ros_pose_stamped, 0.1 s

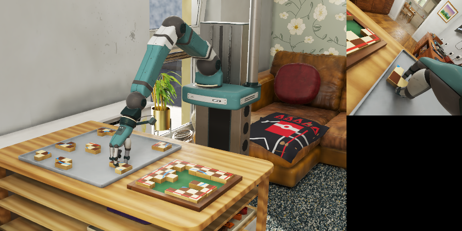R 712 32 23, 0 5 -100, 100 -4 0, 14, tips 15 27 125, 15 69 126, 6 43 74. Base. Camera 1786 1024 610, -79 -56 -27, -58 82 0
pose: {position: {x: 0.7118, y: 0.0318, z: 0.0229}, orientation: {x: -0.720, y: -0.693, z: -0.016, w: 0.016}}
gripper: {position: 0.0140}
thumb: {thumb_x: 0.0151, thumb_y: 0.0270, thumb_z: 0.1250}
index: {index_x: 0.0153, index_y: 0.0685, index_z: 0.1261}
middle: {middle_x: 0.0063, middle_y: 0.0435, middle_z: 0.0742}
base: {forward: 0.0000, left: 0.0000, turn_left: 0.000}

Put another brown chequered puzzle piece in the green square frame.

gripper: {position: 0.0000}
thumb: {thumb_x: 0.0161, thumb_y: 0.0350, thumb_z: 0.1230}
index: {index_x: 0.0163, index_y: 0.0606, index_z: 0.1241}
middle: {middle_x: 0.0063, middle_y: 0.0435, middle_z: 0.0712}
